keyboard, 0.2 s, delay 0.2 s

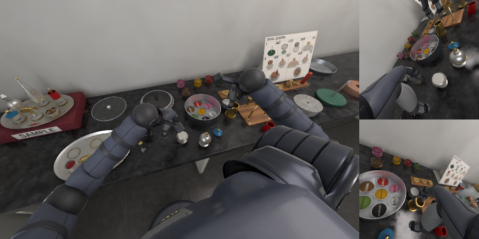R 239 442 451, -1 100 0, 33 0 94, 62, tips 15 8 124, 24 86 125, 6 85 125, -10 40 66, -22 39 60. L -44 494 337, -1 100 0, -42 -1 -91, 73, tips 15 -3 124, 24 -91 126, 7 -90 126, -10 -40 66, -21 -39 60. Base. Head -34 52. Camera 605, 0 79 62, 100 0 0

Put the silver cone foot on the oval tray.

R> d47 f2 s9 e3 L> d12 f12 w1 e1
